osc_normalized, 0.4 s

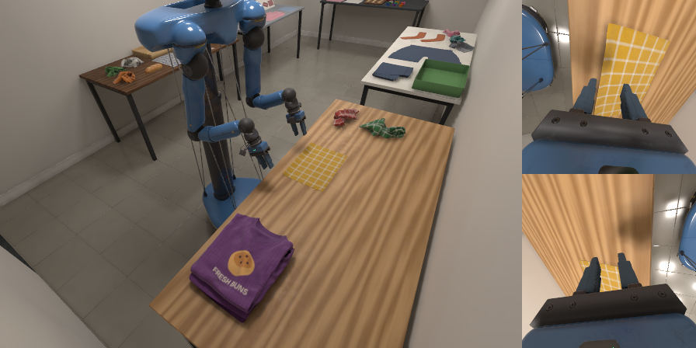R 414 -177 930, 50 0 -86, -86 0 -50, 33. L 419 154 931, 37 -1 -93, 93 0 37, 45. Base. Camera 963 -991 1798, -43 59 -68, 83 56 -4

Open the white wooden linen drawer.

[0.000, 0.000, 0.000, 0.000, 0.000, 0.000, 0.30, 0.000, 0.000, 0.000, 0.000, 0.000, 0.000, 0.05, -0.333, -0.412, -0.003]
